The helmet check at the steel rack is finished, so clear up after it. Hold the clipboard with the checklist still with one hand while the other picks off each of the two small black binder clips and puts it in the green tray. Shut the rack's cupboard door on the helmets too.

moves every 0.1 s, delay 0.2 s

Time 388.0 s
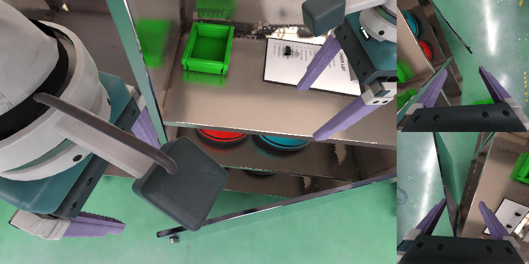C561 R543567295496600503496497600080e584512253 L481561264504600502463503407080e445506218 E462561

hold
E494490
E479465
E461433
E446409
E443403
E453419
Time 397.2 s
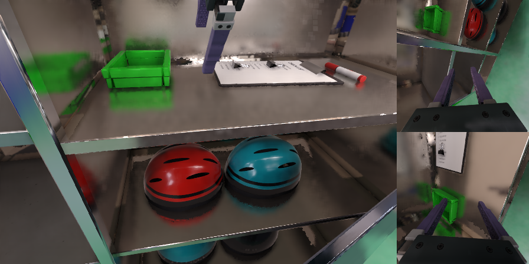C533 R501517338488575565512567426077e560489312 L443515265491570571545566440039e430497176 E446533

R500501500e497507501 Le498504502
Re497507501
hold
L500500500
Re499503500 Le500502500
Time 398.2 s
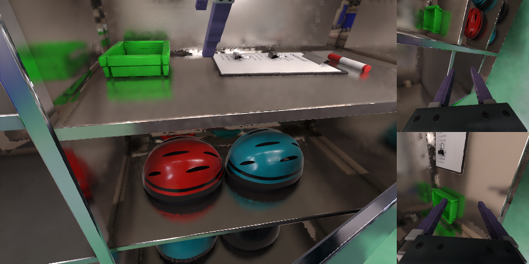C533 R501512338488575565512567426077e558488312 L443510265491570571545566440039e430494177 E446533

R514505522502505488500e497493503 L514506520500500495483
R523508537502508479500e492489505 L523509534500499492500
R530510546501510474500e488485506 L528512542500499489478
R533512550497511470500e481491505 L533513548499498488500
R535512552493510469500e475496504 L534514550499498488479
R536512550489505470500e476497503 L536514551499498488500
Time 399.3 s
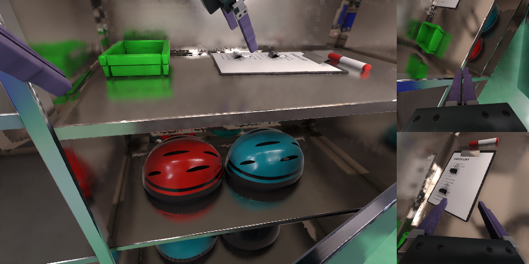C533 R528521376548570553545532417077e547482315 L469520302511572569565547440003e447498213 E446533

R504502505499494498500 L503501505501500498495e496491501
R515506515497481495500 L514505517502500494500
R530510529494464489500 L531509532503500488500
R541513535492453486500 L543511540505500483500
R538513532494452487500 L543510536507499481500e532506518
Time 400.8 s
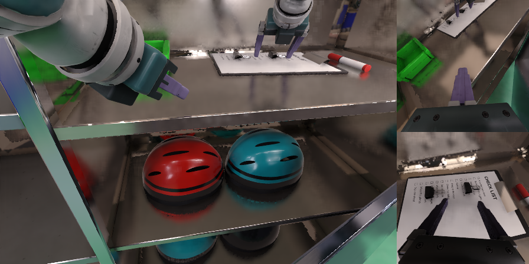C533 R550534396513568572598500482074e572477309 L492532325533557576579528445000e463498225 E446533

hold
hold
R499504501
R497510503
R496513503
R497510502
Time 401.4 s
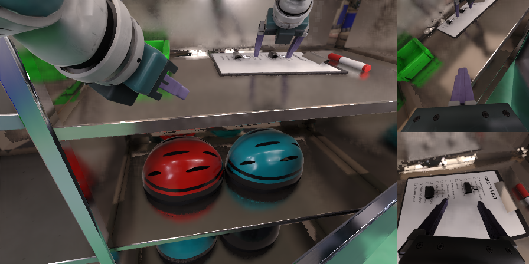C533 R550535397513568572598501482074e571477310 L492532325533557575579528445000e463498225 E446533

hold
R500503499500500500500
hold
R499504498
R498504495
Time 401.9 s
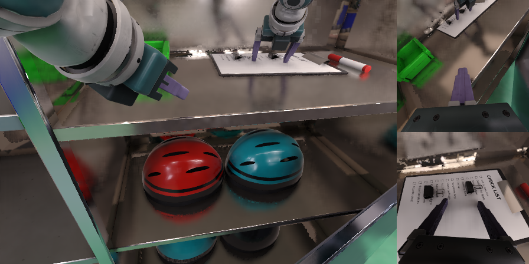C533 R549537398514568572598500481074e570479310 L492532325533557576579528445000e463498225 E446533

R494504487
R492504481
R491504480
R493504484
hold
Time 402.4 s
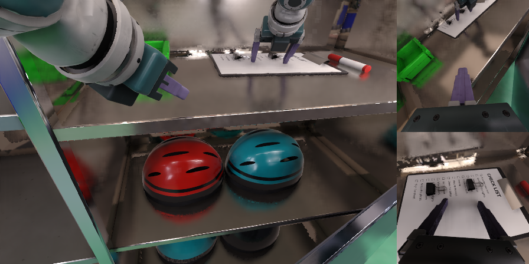C533 R548537394514567573598500481074e571478309 L492532325533557576579528445000e463498224 E446533

hold
hold
R499504497
R497504492
R494504487
R493504483
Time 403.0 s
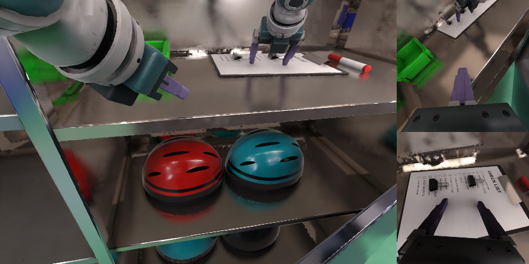C533 R546537391514567573598500481074e573477308 L492532325533557576579528445000e463498225 E446533

R492505481
R492505481
R492505481
R493505483
R494504484
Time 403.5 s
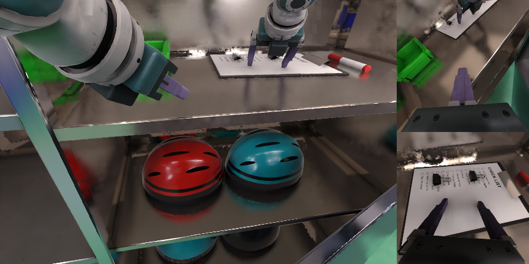C533 R543537384514567573598500481074e574475308 L492532325533557576579528445000e463498224 E446533

hold
R498504494
hold
hold
R499506498
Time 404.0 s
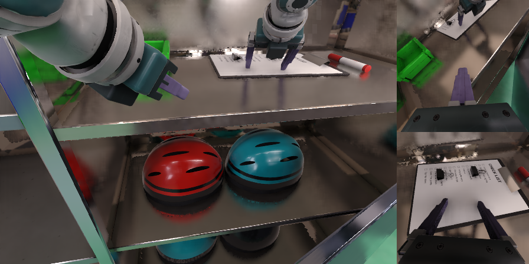C533 R541537379514567573598500481074e575475307 L492532325533557576579528445000e463498225 E446533

R499507498
R500508498
R500509497
R499510495
R497510491
R495510487
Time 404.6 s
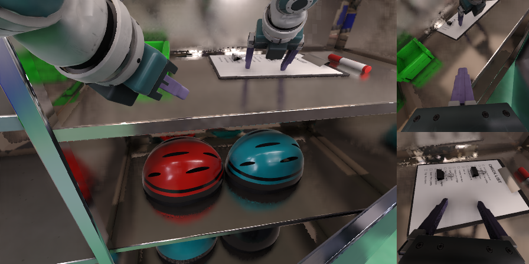C533 R541537380514567573598500481074e575475307 L492532325533557576579528445000e463498224 E446533

R495510486
R495510486
R495510486
R495510486
R495511486
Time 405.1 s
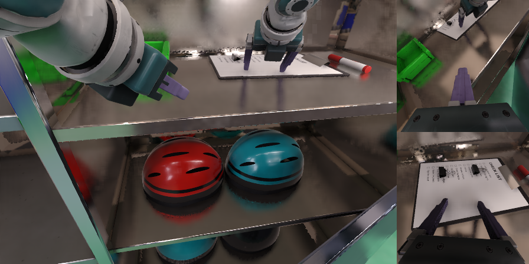C533 R539537376514566574598500481074e575475307 L492532325533557576579528445000e463498224 E446533

R496511488
hold
R499511493
hold
hold
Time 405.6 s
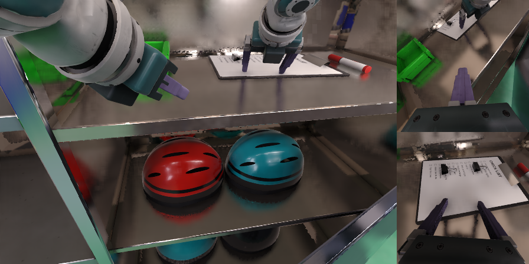C533 R538537373514566574598500481074e575475307 L492532325533557576579528445000e463498224 E446533

R501500495496500501480
R505490497496499501476
R520484507497496501500
R536483519499493501500
R549489526499492500500
R552495526499491500500
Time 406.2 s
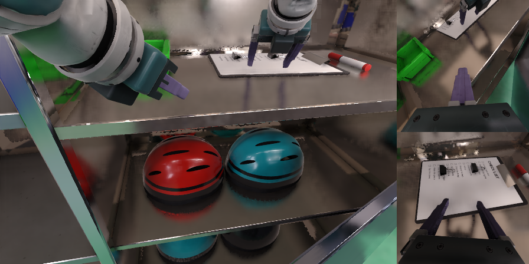C533 R544533376510569572599500486061e580469304 L492532325533557575579528445000e463498225 E446533

R553498526499491500500
R551499526499491500500
R545499523499492500500e501496498
R535499519500493500500e499501501
R530499516500494500500e500508501
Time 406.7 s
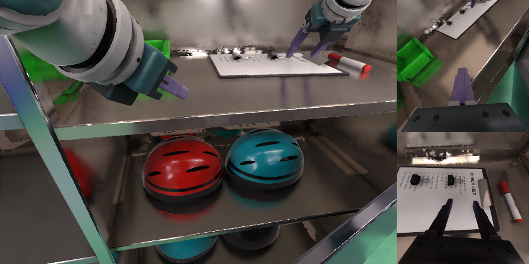C533 R568532388500570571600500500050e584463299 L492532325533557576579528445000e463498225 E446533

R527500514500495500500
R523500513500496500500
R514500508500497500500
hold
hold
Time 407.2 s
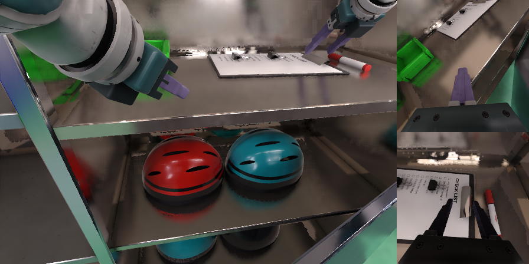C533 R580531394495570571600501507050e584467300 L492532325533557575579528445000e463498225 E446533

R500501500
hold
hold
R501506502501503499500
R501511503503505499500
R501515503504507500500
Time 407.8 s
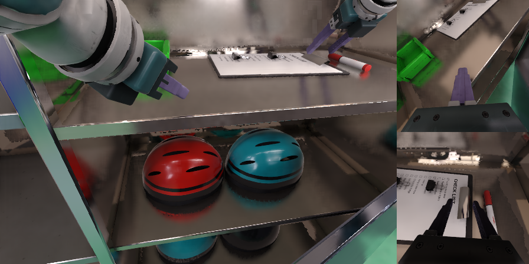C533 R581531394495570571600500507050e584468301 L492532325533557575579528445000e463498225 E446533

R500513502504506501500
R499509502
R499504501
hold
hold
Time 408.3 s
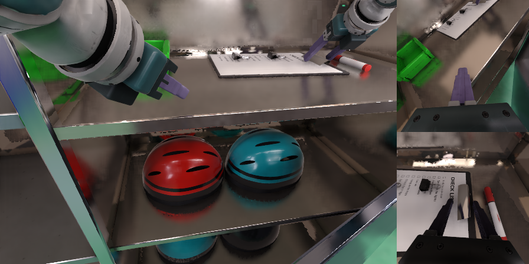C533 R581537396500567574600500499050e581469303 L492532325533557575579528445000e463498225 E446533

R500500500500500500470
R500500500
hold
hold
hold
hold
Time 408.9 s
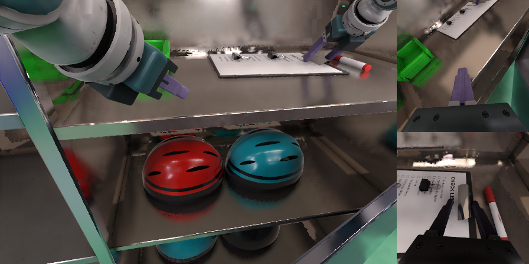C533 R581537395500567574600500499040e581469303 L492532325533557575579528445000e463498225 E446533

hold
hold
hold
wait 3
Re503503498
hold
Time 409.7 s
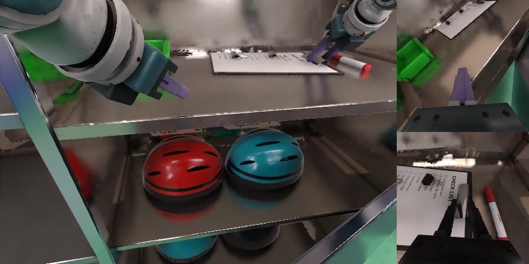C533 R581537395500567574600500499030e581469303 L492532325533557575579528445000e463498225 E446533

Re505506497
hold
Re505506497
R499500496
R496500489
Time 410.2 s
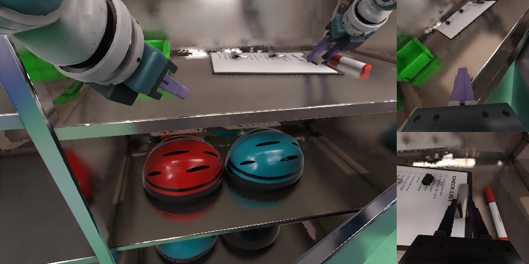C533 R581537396501567574600500499030e583471302 L492532325533557575579528445000e463498225 E446533

R492501480
R489501474500499500500
R487500471500498500500e520499479
R487500471e518500479 L500500500
R487501471499498500500e516499479
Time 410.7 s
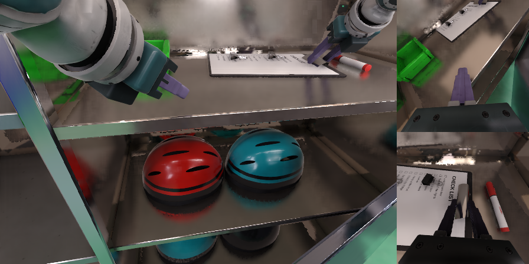C533 R578536388501567575600500499030e589469295 L492532325533557575579528445000e463498225 E446533

R488501471e513500482
R488500471499498500500
R487500471
R488500471500498500500
R488500471
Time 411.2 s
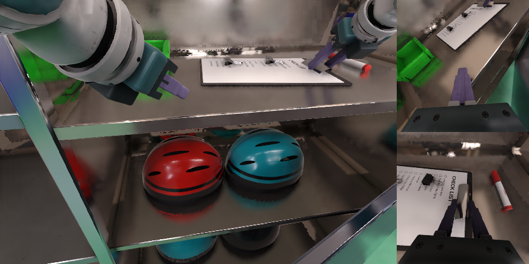C533 R572536375499567574600500501030e596470286 L492532325533557575579528445000e463498225 E446533

R488501471
R488501472500499500500
R488500472500498500500
R488500471
R488500472499498500500
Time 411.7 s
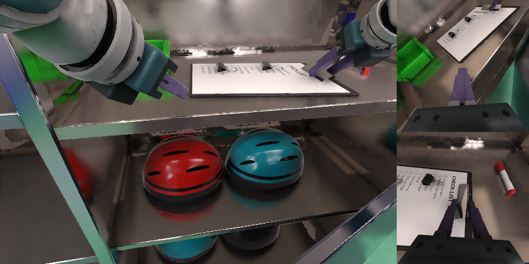C533 R566537361498567575600500503030e600470279 L492532325533557575579528445000e463498225 E446533

R490501476
R492500482
hold
R498500497
hold
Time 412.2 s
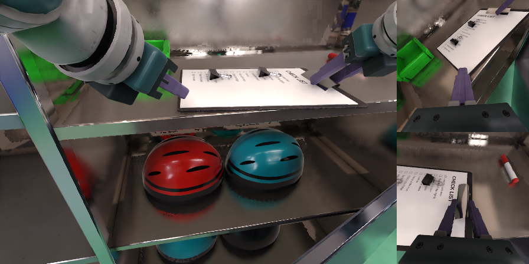C533 R562536350497567574600500505030e601470274 L492532325533557575579528445000e463498225 E446533

hold
L500502501501500499500
L499507502503499497500
L499511503505499495500
L498513503506498494500
L498511503505498495500
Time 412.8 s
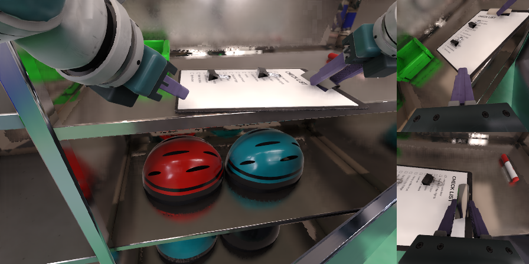C533 R562536349497567574600500505030e601470274 L492534325533554577580527446000e464500224 E446533

L499508502
L499507500e500499500
hold
L499505499
hold
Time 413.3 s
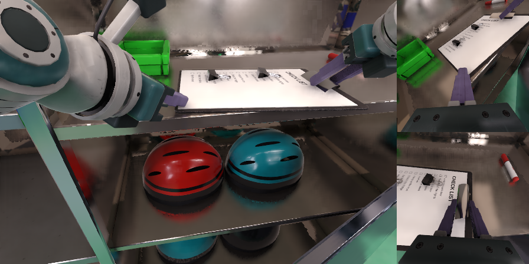C533 R562537350497567574600500504030e601470274 L492536326535547581582526449000e464503223 E446533

L500504499
hold
hold
R500500498500499500520
hold
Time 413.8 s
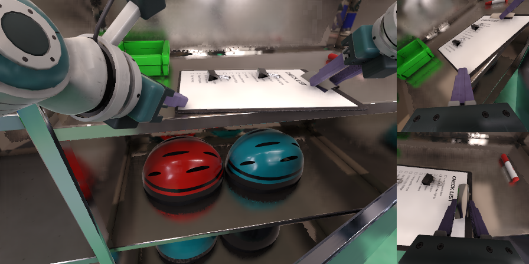C533 R562537350497567574600500504030e601470274 L492536326535547581582526449000e464502223 E446533

hold
L499503499
hold
L499504499
R500500500500500500520
R499492501e501502496
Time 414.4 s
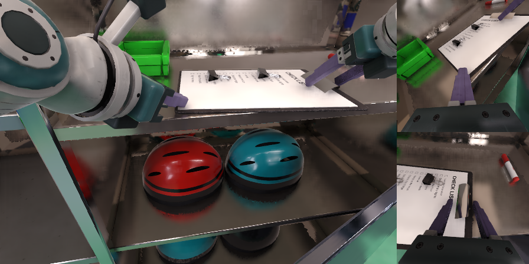C533 R562537349496567574600500505050e601470274 L492536326535547581582526449000e464502223 E446533

R497481502500500500516e502500493
R484476506500501500500e498500507
R470479513500504500500e490503530
R456489519500505500500e477510552
R451497522500506500500e469512560
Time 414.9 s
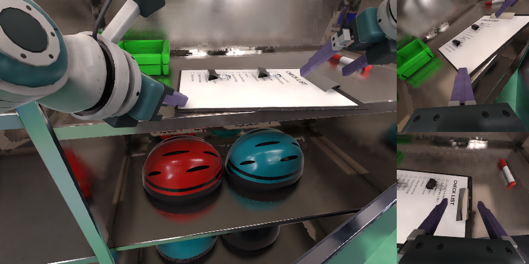C533 R558530351497567574600500504074e600470277 L492536326535547581582526449000e464502223 E446533

R458501518501505500500e467509550
R469501513501504500500e473506534
R483501507
R493501503500501500500 L500504499
hold
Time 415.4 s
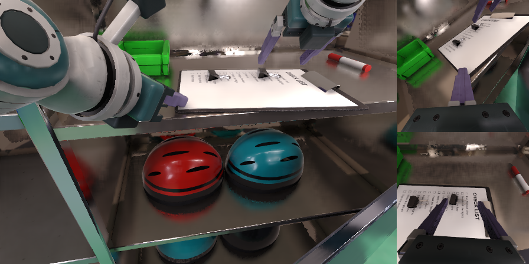C533 R540529359503566575600500496074e588474297 L492536326535547581582526449000e464502223 E446533

hold
hold
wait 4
R501506503500501500500
R501511506500502500500
R500516509500502500500
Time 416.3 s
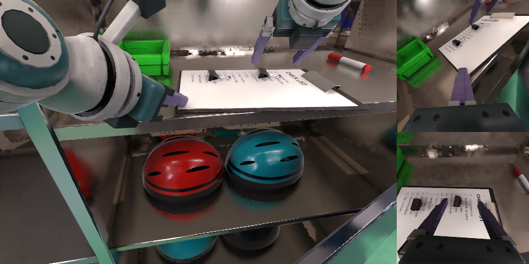C533 R539529360504566575600500495074e587474298 L492536326535547581582526449000e464502223 E446533

R500516509500502501460
R500515508500502500460
R501512507500502500460
R500507504500501500460
R500503501500501500460
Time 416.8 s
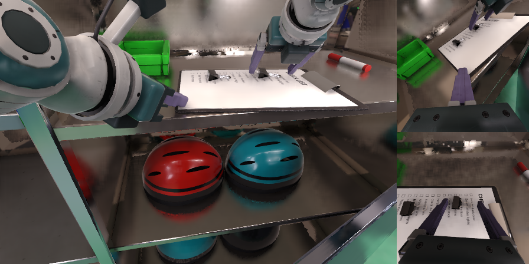C533 R539536364506566575600500492064e583474301 L492536326535547581582526449000e464502223 E446533

R500501500500500500465
hold
hold
hold
hold
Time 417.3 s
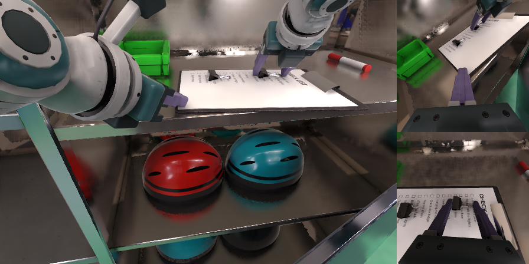C533 R539537365506566575600500491051e583475302 L492536326535547581582526449000e464502223 E446533

hold
R500489499
R496479501499500500500
R480473508499499501500
R463475516498497502500
R450480522498495502500
R445484524498495503500
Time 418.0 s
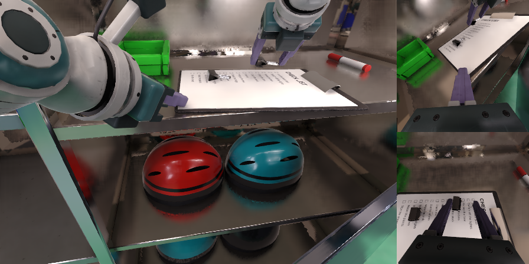C533 R533528367505568574600501493051e580474304 L492536326535547581582526449000e464502223 E446533

R444487524498494503500
R442487524497494503500
R443488523498493502500e452494516 Le501499501
R441490522498493502500
R440492521500490501500
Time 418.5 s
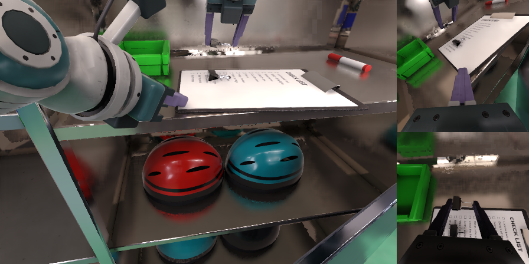C533 R506522379496571570600505501051e559474314 L492536326535547581582526449000e464502223 E446533

R439495518501488500500
R439499514503484500500
R438502511505482499500
R441505508506481499500
R445505505506481498500
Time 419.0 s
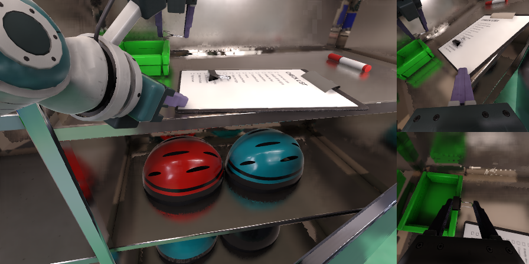C533 R478520387481570569597504522051e535473315 L492536326535547581582526449000e464502223 E446533

R457505504506484499500
R470504503505489499500
R484502502503494500500
hold
hold
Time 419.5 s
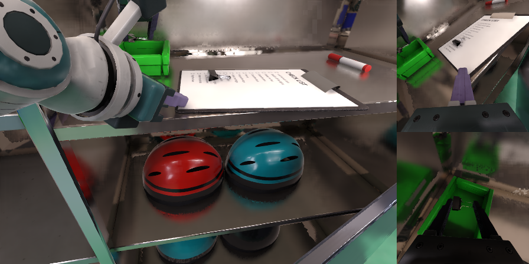C533 R459522388467566568590500543051e520477311 L492536326535547581582526449000e464502223 E446533

R501501500
hold
hold
R500509499
R500518498
R500525498
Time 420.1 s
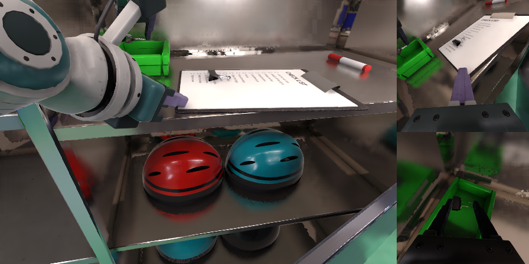C533 R459523389467566568590500543051e520477311 L492536326535547581582526449000e464502223 E446533

R500527497500499500500
R500525498
R500522498500499500514
R500514499
hold
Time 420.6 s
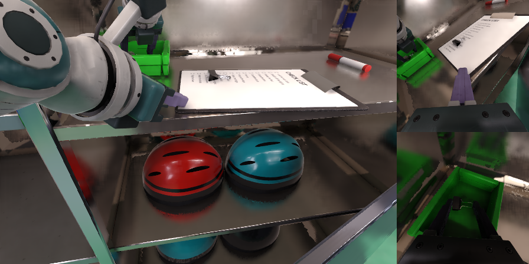C533 R459534388466565568590500544051e518483309 L492536326535547581582526449000e464502223 E446533

hold
hold
hold
R500498499500500500505
R500490499
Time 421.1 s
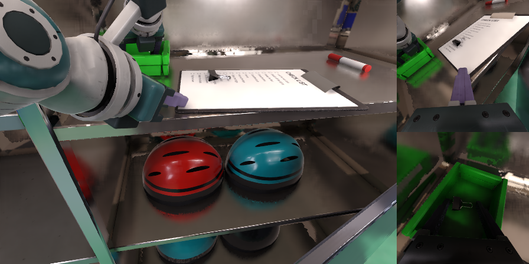C533 R459535388466565568590500545065e517484308 L492536326535547581582526449000e464502223 E446533

R501479499500501500500
R504466497500502500500
R510459492499503500504
R522467482497506500500
R533481474495509500500
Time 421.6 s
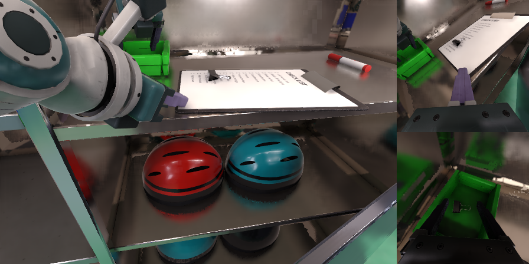C533 R460524387468566568590500543074e524478312 L492536326535547581582526449000e464502223 E446533

R542493468494511499500
R546498467495512499500
R549504467496512499500
R552509468496512499500
R553514471497511499500
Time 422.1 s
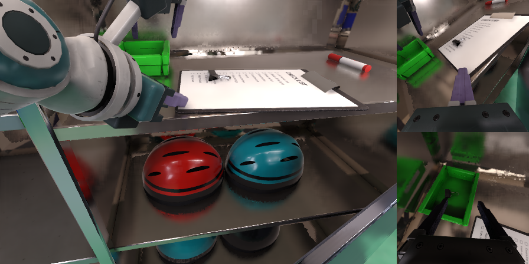C533 R479519373479570568596502527074e545474316 L492536326535547581582526449000e464502223 E446533

R552517474498510498500
R552519475499509498500
R548519477499509498500
R541517480499507498500
R530513486499505498500
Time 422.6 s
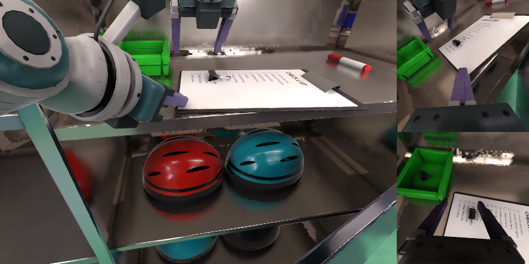C533 R503526361491571569599501512074e563475313 L492536326535547581582526449000e464502223 E446533

R518508492499503499500
R508504496
hold
hold
hold
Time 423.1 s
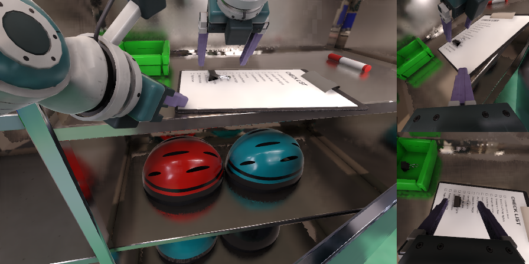C533 R511529357495572569600500507074e568475311 L492536326535547581582526449000e464502223 E446533

hold
hold
R499500500
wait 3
R500505502
R500511506500499500500
R500516509499498499500
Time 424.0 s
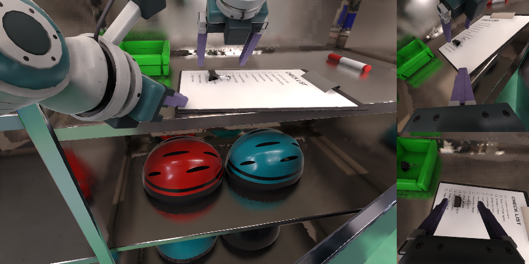C533 R510529357495572569600500507074e568475311 L492536326535547581582526449000e464502223 E446533

R500517509499498499460
R500515508500498500460
R500512507500499500460
R501508504500499500500
R500503501
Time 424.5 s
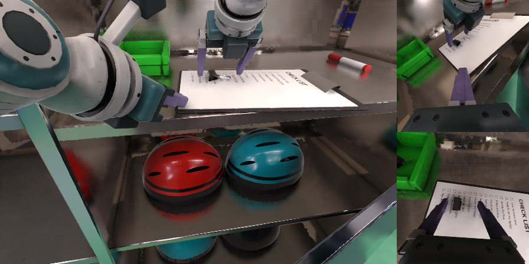C533 R510536362494573569600500509074e567477311 L492536326535547581582526449000e464502223 E446533

R500501499500500500460
R500500499500500500462
hold
hold
R500500500
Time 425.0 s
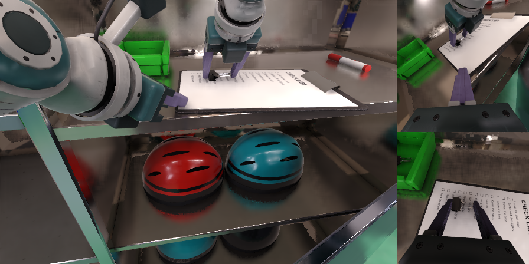C533 R510537362494573568600499510051e567477312 L492536326535547581582526449000e464502223 E446533

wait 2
R499490500
R497480500500499501500
R485470503500495501500
R472466505500491500500
R458466508500487500500
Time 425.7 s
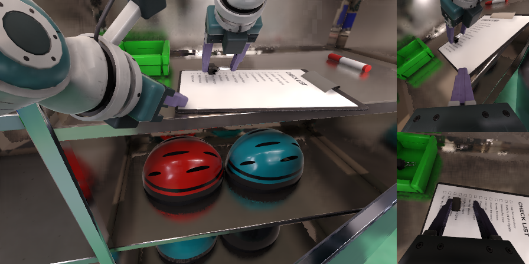C533 R509531362492573568599500512051e567476311 L492536326535547581582526449000e464502223 E446533

R451470509500485500500e473492509 Le501500501
R447476512500483500500
R446482515500483499500
R446493519499482500500
R447502522498482500500
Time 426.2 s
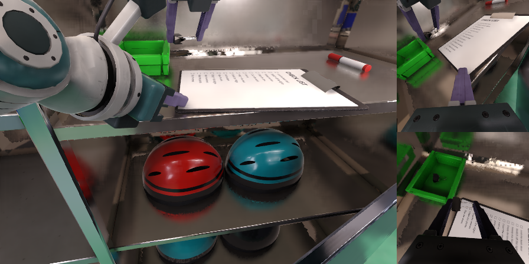C533 R486517368477573564594499535051e554472315 L492536326535547581582526449000e464502223 E446533

R450510524498483500500
R456513523498485500500
R466513519499488500500
R477510513500492500500
R488506507500496500500
